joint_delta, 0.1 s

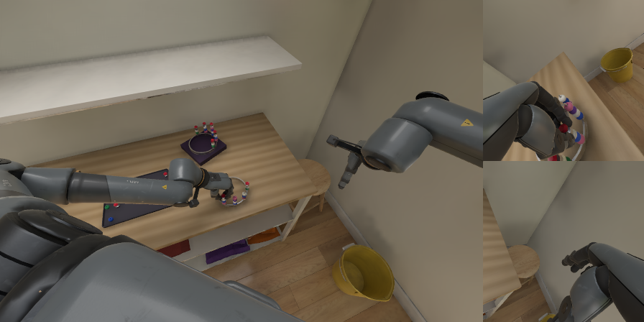R joints 70 71 -65 118 -125 81 -98, 520 -144 1074, 0 0 -100, 96 -28 0, 96, tips 17 -13 122, 29 106 123, 6 107 125, -18 107 121. L joints 9 80 -56 126 36 -26 20, 411 217 862, 0 0 -100, -70 72 0, 6, tips 17 -34 124, 25 -58 125, 6 -55 124, -13 -41 59. Torso joints 751. Camera 120 28 1500, 58 23 -78, 36 -93 0

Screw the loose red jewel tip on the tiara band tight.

R500499500499501500499500 L693545344486799549185494t501492498i500506498m500503499r500499499
